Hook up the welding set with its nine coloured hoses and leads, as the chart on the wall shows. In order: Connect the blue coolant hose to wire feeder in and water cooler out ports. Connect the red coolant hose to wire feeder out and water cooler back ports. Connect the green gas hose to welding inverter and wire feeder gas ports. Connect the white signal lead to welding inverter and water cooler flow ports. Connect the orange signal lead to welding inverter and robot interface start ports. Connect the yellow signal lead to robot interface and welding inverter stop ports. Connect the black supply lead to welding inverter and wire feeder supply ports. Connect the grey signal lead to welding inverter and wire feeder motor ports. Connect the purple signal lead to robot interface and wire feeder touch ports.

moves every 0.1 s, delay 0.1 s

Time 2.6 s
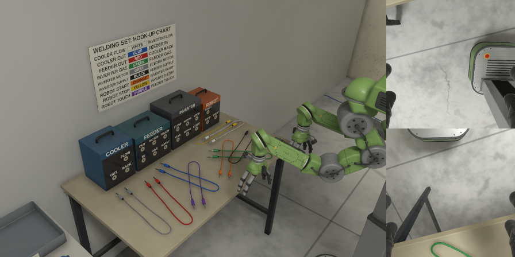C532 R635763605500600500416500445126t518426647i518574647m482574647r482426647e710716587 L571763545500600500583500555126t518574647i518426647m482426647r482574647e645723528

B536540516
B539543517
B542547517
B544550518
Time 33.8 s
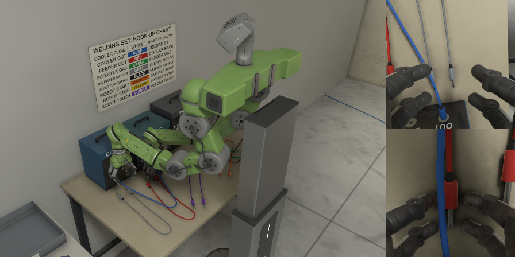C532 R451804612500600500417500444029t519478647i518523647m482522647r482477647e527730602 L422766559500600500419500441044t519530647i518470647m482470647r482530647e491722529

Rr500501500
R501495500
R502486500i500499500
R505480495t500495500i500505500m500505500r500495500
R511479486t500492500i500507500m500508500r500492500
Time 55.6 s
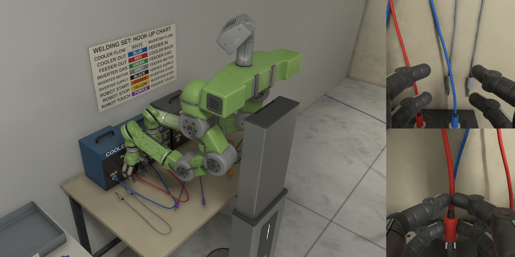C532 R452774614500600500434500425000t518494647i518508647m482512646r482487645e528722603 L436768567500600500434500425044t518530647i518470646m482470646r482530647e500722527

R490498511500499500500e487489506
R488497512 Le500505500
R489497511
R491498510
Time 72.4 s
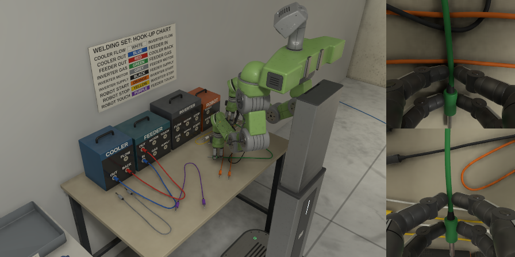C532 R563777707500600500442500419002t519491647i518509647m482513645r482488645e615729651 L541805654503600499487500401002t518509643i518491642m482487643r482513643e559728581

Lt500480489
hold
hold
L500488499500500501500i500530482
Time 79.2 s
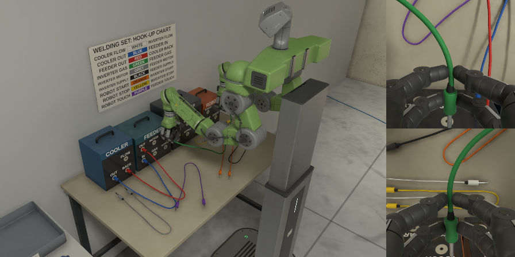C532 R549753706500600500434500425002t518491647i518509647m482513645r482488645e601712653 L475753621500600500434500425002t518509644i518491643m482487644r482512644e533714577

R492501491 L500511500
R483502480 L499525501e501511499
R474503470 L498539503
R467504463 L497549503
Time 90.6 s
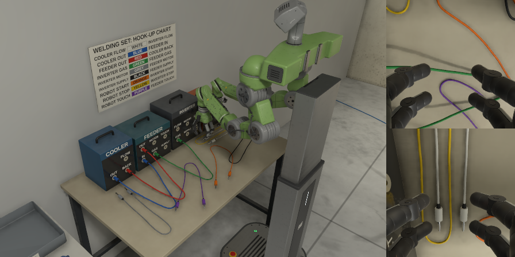C532 R539782713501600500574499432044t518470646i518530646m482530646r482470646e604720669 L517765655500600500574500432044t518530647i518470647m482470647r482530647e558715591

R492518504
R497509501
R500502500
hold
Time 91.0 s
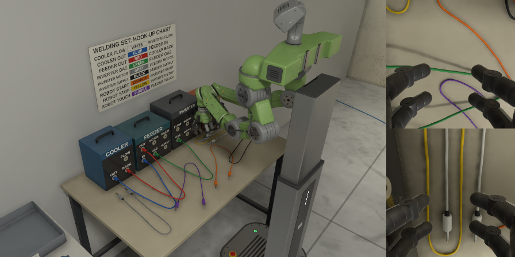C532 R536789715500600500574500432044t518470646i518530646m482530646r482470646e600721672 L517766655500600500574500432044t518530647i518470647m482470647r482530647e558715591

R501499500500500500500
hold
hold
R499504499t500502500i500498500m500498500r500503500
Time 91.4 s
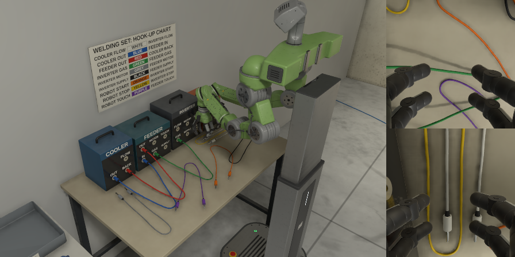C532 R536789715500600500574500432044t518470646i518530646m482530646r482470646e600721672 L517765655500600500574500432044t518530647i518470647m482470647r482530647e558715591

R498509499t500508500i500492500m500492500r500508500
R498512499500499500500t500512500i500488500m500489500r500512500
R497511499t500512500i500488500m500489500r500512500
R497511499t500502499i500496499m500497499r500504499
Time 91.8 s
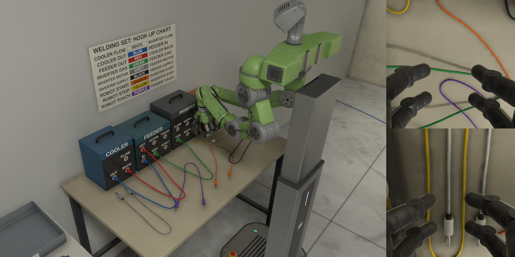C532 R535793715501600500574499433027t518479647i518522647m482522646r482478647e599722673 L517765655500600500574500432044t518530647i518470647m482470647r482530647e558715591

R498512499501499501500t500511496i500483494m500483494r500517494
R498513499t500503500i500497500m500497500r500504500
R499515499t500502501
R499516499t500499501i500500501m500500501r500500501
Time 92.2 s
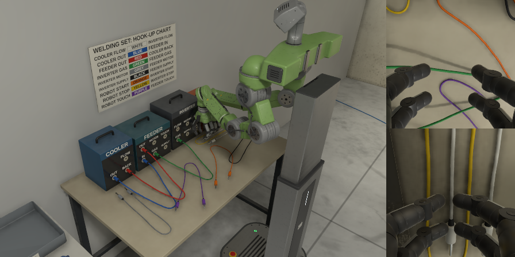C532 R533799715500600500575500434008t518487645i518511644m482512644r482489644e597723673 L517766655500600500574500432044t518530647i518470647m482470647r482530647e558715591

R500515499t500506497i500490496m500490496r500510496
R500510498500501500500t500504498i500493497m500493497r500506497
R499502496500503500500t500498501i500503501m500502501r500497501
R497499493500504501500t500489503i500515504m500512503r500487503
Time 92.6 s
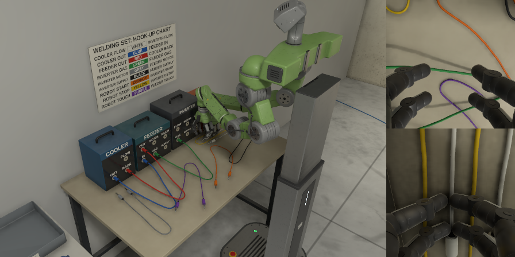C532 R533805715500600500574500433000t518490644i518506643m482509643r482492644e596724674 L517766655500600500574500432044t518530647i518470647m482470647r482530647e558715591

R495500491500503501500m500514503r500486503
R493500490t500493501m500510502
R492499490r500495501
R495499493i500504500m500501500
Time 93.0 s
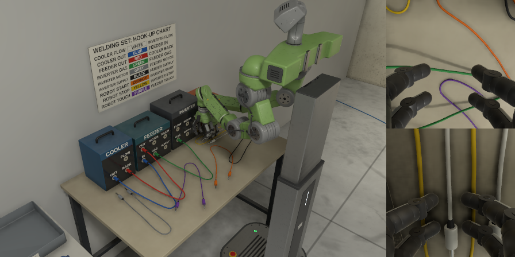C532 R530805711500600500572500430025t518479647i518520646m482521646r482479647e595725672 L517765655500600500574500432044t518530647i518470647m482470647r482530647e558715591

hold
hold
Ri500500501
Ri500499500
hold
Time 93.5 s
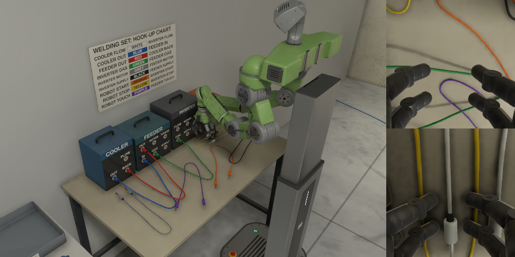C532 R529804710500600500572500430028t518478647i518523647m482522646r482478647e595724672 L517765655500600500574500432044t518530647i518470647m482470647r482530647e558715591

hold
hold
R501499501
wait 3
R500501498502500498500
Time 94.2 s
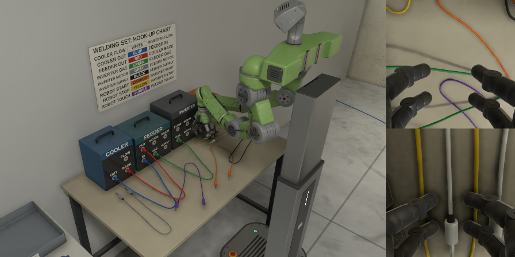C532 R529805710500600500572500430028t518478647i518522646m482522646r482478647e595724672 L517766655500600500574500432044t518530647i518470647m482470647r482530647e558715591

R500503498503499497500t500503500i500497500m500498500r500504500
Rt500505500i500495500m500496500r500505500
R502503498t500505500r500505500
Rt500505500i500495500m500496500r500505500
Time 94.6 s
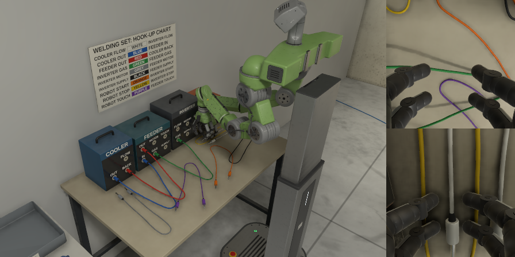C532 R529804710502600503572501431023t518481647i518520647m482521646r482480647e593724672 L517765655500600500574500432044t518530647i518470647m482470647r482530647e558715591

Rt500505500i500495500m500496500r500505500
Rt500505500i500495500r500505500
Rt500505500i500495500m500496500r500505500
Rt500505500i500495500m500496500r500505500
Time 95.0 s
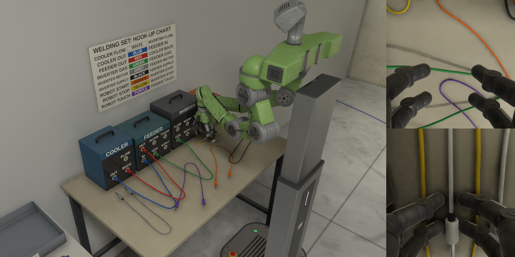C532 R528805710502600503572501431011t518487647i518514647m482516646r482485646e593724672 L517766655500600500574500432044t518530647i518470647m482470647r482530647e558715591

Rt500505500i500495500m500499500r500499500
Rt500505500i500495500m500501500r500499500
Rt500505500i500495500
Rt500506499i500494499
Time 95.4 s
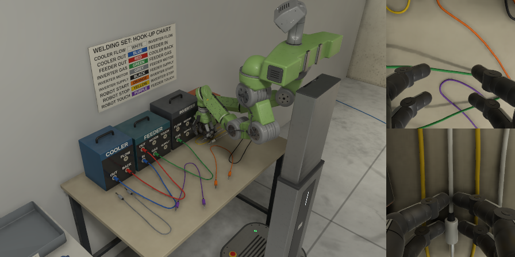C532 R529805710502600503572501431002t518492647i518510647m482515646r482485646e593724672 L517765655500600500574500432044t518530647i518470647m482470647r482530647e558715591

Rt500507499i500493499
Rt500507497i500491496m500494498r500506498
Rt500518491i500475487m500478491r500522490
Rt500528482i500462474m500465480r500536479
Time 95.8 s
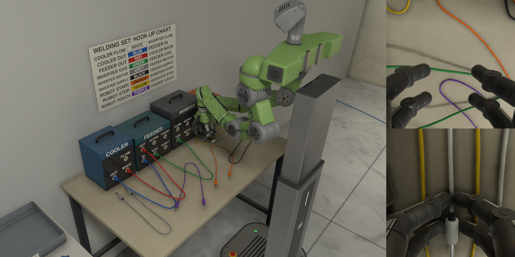C532 R528804710502600503572501431000t518494648i518509648m482516646r482486646e593724672 L517765655500600500574500432044t518530647i518470647m482470647r482530647e558715591

R502503499t500530480i500458470m500462477r500538476
hold
hold
Ri500462472m500463477
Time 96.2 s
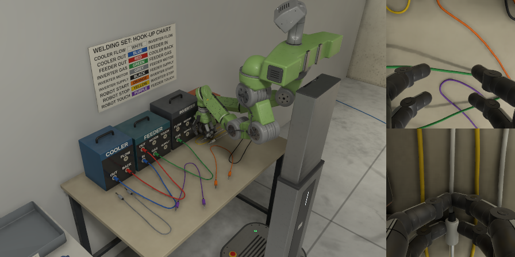C532 R529805710502600503572500431000t518497646i518506646m482514645r482489645e593724672 L517765655500600500574500432044t518530647i518470647m482470647r482530647e558715591

R502501499
R502492499499500500500
R502481499
R504472501499498501500
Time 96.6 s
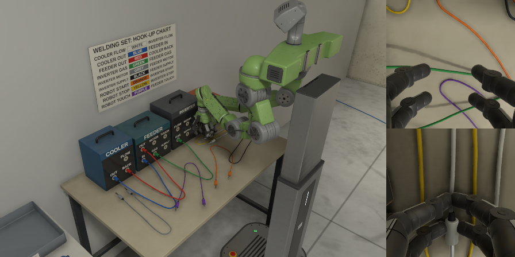C532 R529802710502600502572500431000t518496646i518506646m482513645r482489645e593724672 L517766655500600500574500432044t518530647i518470647m482470647r482530647e558715591

R510468503498496502500
R521469508498493501500
R530471512499489500500
R536473515500486499500
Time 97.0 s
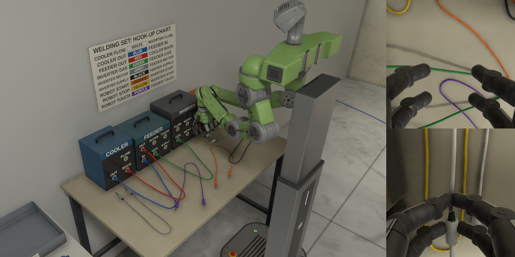C532 R535789712500600500577500437000t518496646i518506646m482513645r482489645e599722671 L517765655500600500574500432044t518530647i518470647m482470647r482530647e558715591

R537475516500486499500 L502500501
R538476517500485499500 L506501510
R538476516500485499500 L512502521
R538475516500485499500 L518503534
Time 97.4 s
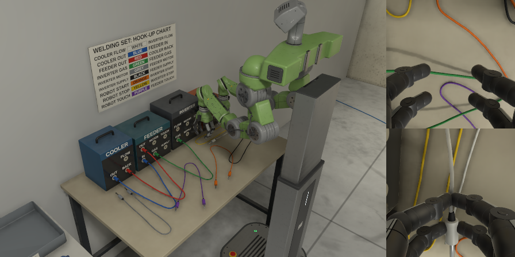C532 R551779719499600501589501455000t518497646i518506646m482513645r482489645e609720669 L519766658500600500574500432044t518530647i518470647m482470647r482530647e558715592

R538476516499485499500 L523504543
R538476516499486499500 L526504547
R539475516500486499500 L526505549
R539475516500485499500e512489500 L526505549
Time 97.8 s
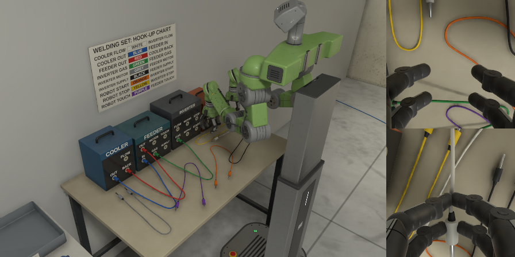C532 R566768726499600500597501474000t518497646i518506646m482513645r482489645e617716668 L529768677500600499574499432044t518530647i518470647m482470647r482530647e556713603

R538475516500485499500e509491502 L526507547
R538475515500485499500 L525514545
R537476514500486498500 L523522543
R530480512500489498500 L520530537
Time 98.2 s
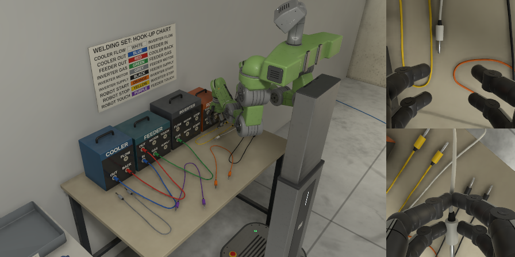C532 R583757732499600500600501496000t518497646i518507647m482513645r482489645e622711667 L540773697500600498574499432044t518530647i518470647m482470647r482530647e557711620

R522486508500492499500 L516536530
R512493503500495499500 L511532521
R504497500500498499500 L507523512
L503512505
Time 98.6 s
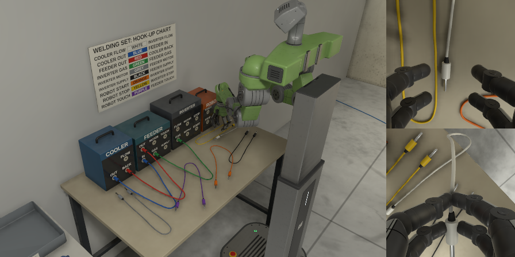C532 R591753736500600500600500506000t518497646i518507647m482513645r482489645e624708668 L547787709500600498574499432044t518530647i518470647m482470647r482530647e558710634

L501504500
hold
hold
R500499499
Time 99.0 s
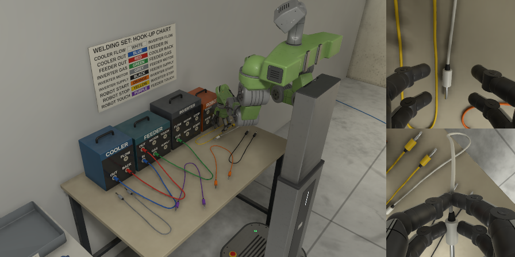C532 R591753736500600500600500506000t518497646i518507647m482513645r482489645e624707668 L547789710500600500574500432044t518530647i518470647m482470647r482530647e558710635

hold
R504499500 L502499502
R511499501 L507499509500502499500
R519499503500499500500 L510499513500503500500
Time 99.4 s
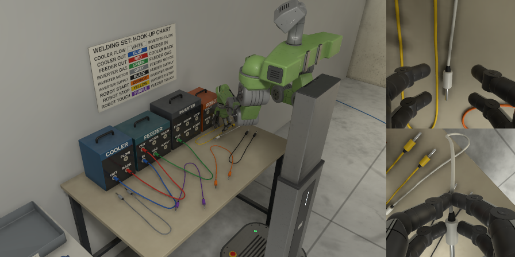C532 R592753736500600500600500506000t518497646i518507647m482513645r482489645e624707668 L548789711500600500573500432044t518530647i518470647m482470647r482530647e559710636

R527499506 L510499513501503500500
R528499506 L509499509501502500500
R522499504
R513499502
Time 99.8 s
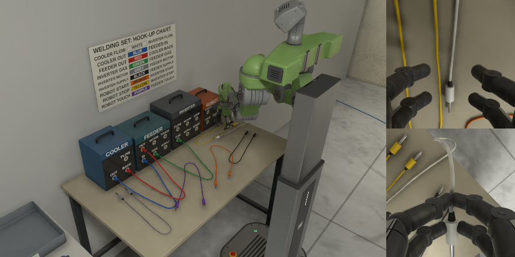C532 R602753739500600500600500507000t518497646i518507647m482513645r482489645e627708668 L552789717500600500571500429044t518530647i518470647m482470647r482530647e560707642

hold
hold
hold
R501499499 L500499499
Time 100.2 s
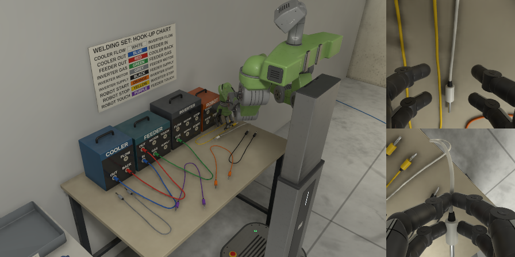C532 R604753739500600500600500507000t518497646i518507647m482513645r482489645e627708668 L552789716500600500571500429044t518530647i518470647m482470647r482530647e560707642

hold
L498503496t500495500i500505500m500505500r500495500
Re498515505 L494510490e499501499
L490518486t500495500i500505500m500505500r500495500
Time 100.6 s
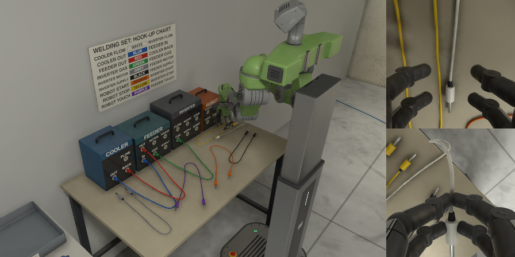C532 R605753739500600500600500507000t518497646i518507647m482513645r482489645e627708668 L551791716500600500571500429040t518528647i518472647m482472647r482528647e560707642

L489523485500501500500t500495500i500505500m500505500r500495500
L492522489t500496499i500505499m500505499r500495499
L496520493500500500500t500488496i500517495m500517495r500483495
L501513495500498500500t500497499i500503499m500503499r500497499
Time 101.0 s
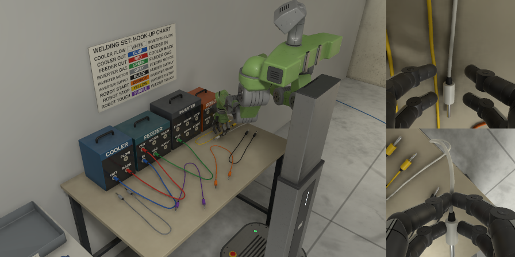C532 R604752739500600500600500507000t518497646i518507647m482513645r482489645e627712669 L547800711500600500570500429028t518522646i518478646m482478646r482522646e558710639

L506505492500496500500t500502501i500498501m500498501r500502501
L509500490500494500500
L510500488500493500500m500494503
L508501490500495500500
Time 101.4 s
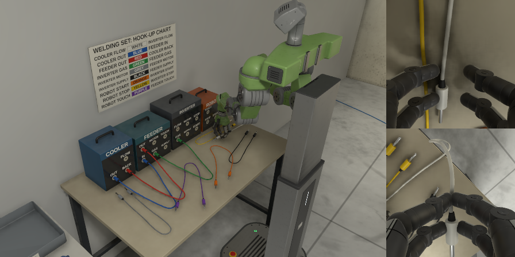C532 R605753740500600500600500507000t518497646i518507647m482513645r482489645e627712669 L549802709500600500575500434026t518521646i518479646m482479646r482520646e559712637

hold
hold
L501502497m500501500r500501500
Lm500502499
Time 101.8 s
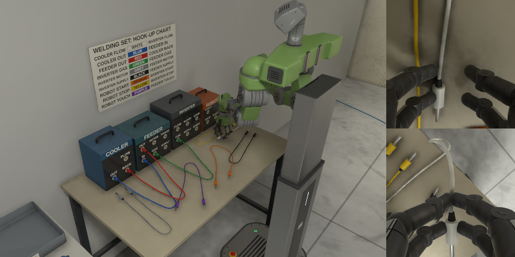C532 R604753739500600500600500507000t518497646i518507647m482513645r482489645e627712669 L551802707500600500577500436027t518522647i518478646m482475647r482521646e560713635

hold
Lm500503499
L498501498501501499500
L493501502502503498500m500503500
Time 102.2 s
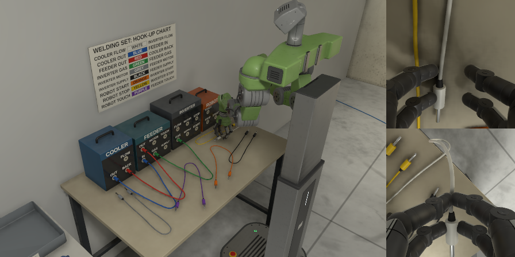C532 R604753739500600500600500507000t518497646i518507647m482513645r482489645e627712669 L551802707500600500577500436027t518522647i518478646m482476646r482522646e560713635

L492504504502503497500
L495508503502502498500
L498509500m500500501
Lm500499500
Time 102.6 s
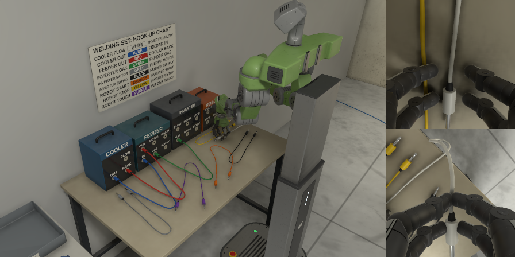C532 R604753739500600500600500507000t518497646i518507647m482513645r482489645e627712669 L548804709503600502574500433027t518522647i518478646m482480646r482522646e558713636

Lt500495500i500504500m500503501r500496501
hold
Lt500495500i500504500
Lt500495500i500504500m500505500r500495500
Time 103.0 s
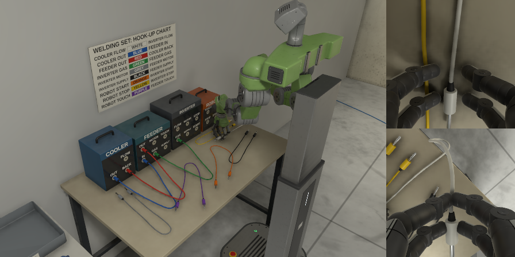C532 R605753739500600500600500507000t518497646i518507647m482513645r482489645e627712669 L548804709502600503574500433020t518518647i518481646m482481646r482521646e558713637

Lt500495500i500504500m500505500r500495500
L501505497t500495500i500504500m500505500r500495500
Lt500495500i500505500m500504500r500495500
Lt500495500i500504500m500504500
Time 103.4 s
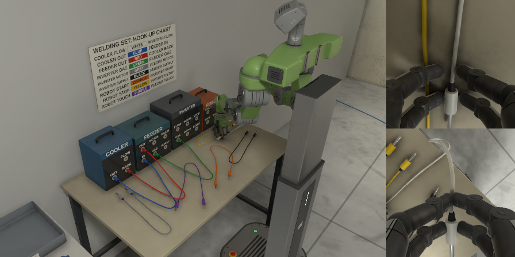C532 R605753739500600500600500507000t518497646i518507647m482513645r482489645e627712669 L548804709502600503574500433011t518512647i518485646m482486646r482518646e558713637

Lt500495500i500505500m500504500r500496500
Lt500495500i500505500m500499500
Lt500495500i500505500r500501500
Lt500494500i500505500
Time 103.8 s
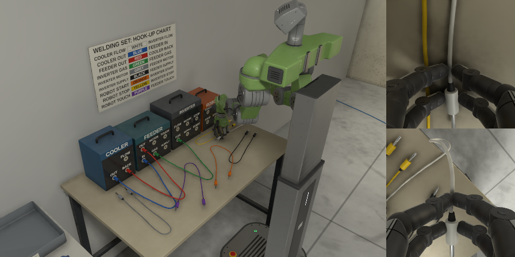C532 R605753739500600500600500507000t518497646i518507647m482513645r482489645e627712669 L548804709502600503574500433002t518507647i518490647m482487646r482516646e558713637

Lt500494499i500506499
Lt500497498i500503498m500501500r500499500
Lt500486493i500519491m500516494r500483494
Lt500476486i500533480m500530484r500469485
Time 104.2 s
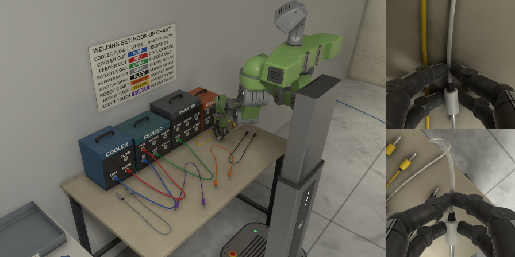C532 R605752739500600500600500507000t518497646i518507647m482513645r482489645e627712669 L548804709503600503574500433001t518507648i518490647m482486646r482517646e558713637

Lt500469480i500542471m500538476r500461477
Lt500470480i500541471
hold
Lr500464478
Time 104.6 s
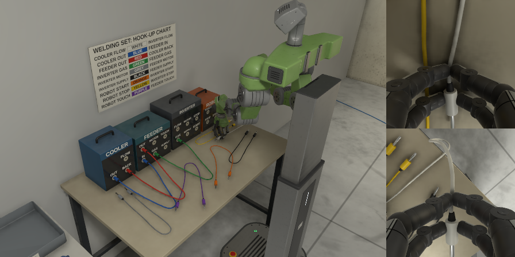C532 R605753739500600500600500507000t518497646i518507647m482513645r482489645e627712669 L548805709503600503574500433000t518505647i518492646m482488645r482513645e558713637

hold
Lt500471481
hold
L500498497499500500500
L500487497498500501500
L500473499
L500464498499500502500
